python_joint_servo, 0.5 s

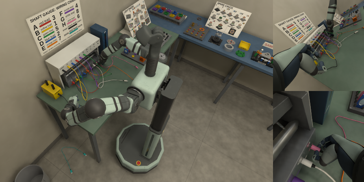R joints 104 5 17 71 31 -3 100, 647 -232 889, 59 33 -74, -10 -88 -47, 2, tips 14 28 90, 16 48 91, 5 38 53, -9 36 47. L joints 170 45 -38 118 -38 -36 -70, 392 302 1102, 5 -41 -91, -67 66 -34, 14, tips 14 -21 90, 14 -58 91, 6 -37 62, -8 -34 55. Torso joints 808. Base. Camera -178 748 2106, 23 -57 -79, -88 -47 8
right.servo_j([1.809, 0.084, 0.290, 1.246, 0.535, -0.061, 1.750])
right.gripper.move(0.002)
right.move_thumb(0.014, 0.028, 0.090)
right.move_index(0.016, 0.048, 0.091)
right.move_middle(0.005, 0.038, 0.053)
right.move_ring(-0.009, 0.036, 0.047)
left.servo_j([2.959, 0.777, -0.658, 2.067, -0.655, -0.626, -1.222])
left.gripper.move(0.014)
left.move_thumb(0.014, -0.021, 0.090)
left.move_index(0.014, -0.058, 0.091)
left.move_middle(0.006, -0.037, 0.062)
left.move_ring(-0.008, -0.034, 0.055)
torso.move(0.808)
base.move(0.000, 0.000, 0.000)

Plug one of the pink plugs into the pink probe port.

right.servo_j([1.787, 0.068, 0.287, 1.172, 0.536, -0.098, 1.736])
right.gripper.move(0.000)
right.move_thumb(0.017, 0.044, 0.082)
right.move_index(0.018, 0.032, 0.081)
right.move_middle(0.005, 0.037, 0.053)
left.servo_j([2.951, 0.781, -0.650, 2.060, -0.653, -0.627, -1.219])
left.gripper.move(0.013)
left.move_middle(0.006, -0.036, 0.062)
left.move_ring(-0.009, -0.034, 0.056)
